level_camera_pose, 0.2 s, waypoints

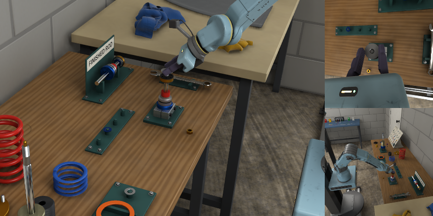R 60 698 1403, -74 67 12, 15 -1 99, 33. Camera 860, 3 51 86, 100 -6 0
R515675601426567512515499599033

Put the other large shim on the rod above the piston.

R515677600426567512515500599000
